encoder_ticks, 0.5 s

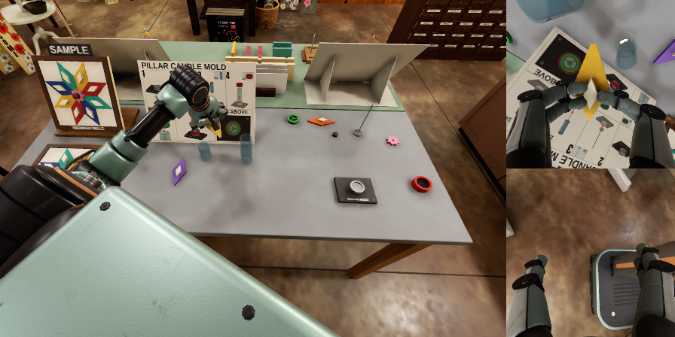R joints -41 15 72 25 -70 -107, -110 -312 631, -60 16 -78, -2 98 21, 126, tips 0 -75 146, 12 74 147, -12 74 147. L joints 8 45 110 32 -91 -17, 519 457 1018, 40 20 -90, -82 51 -25, 11, tips 0 16 129, 12 -12 131, -12 -12 131. Torso joints 802. Base. Head 32 55. Camera 110 40 1553, 49 30 -82, 53 -85 0
1586,2213,2863,2336,1249,833,126,0,-75,146,12,74,147,-12,74,147,2136,2564,3296,2413,1015,1853,11,0,16,129,12,-12,131,-12,-12,131,802,0,0,2048,2411,2674

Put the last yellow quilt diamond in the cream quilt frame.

1587,2213,2862,2335,1249,832,126,0,-75,146,12,74,147,-12,74,147,2107,2546,3277,2391,1059,1856,0,0,11,127,12,-6,127,-12,-7,128,803,0,0,2048,2411,2674
